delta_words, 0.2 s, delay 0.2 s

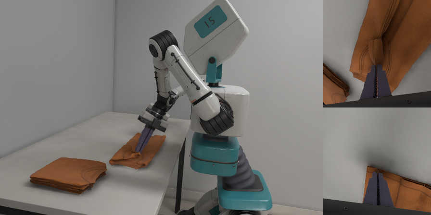R -75 404 1355, -50 86 10, 84 51 -17, 2. L -78 390 1038, -40 90 -17, 83 44 35, 4. Base. Camera 1213, 1 18 98, 100 -6 0

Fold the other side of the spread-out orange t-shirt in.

R left 1 tipaway 0 open 2 L left 3 down 3 away 1 tipleft 1 close 4 B500500500
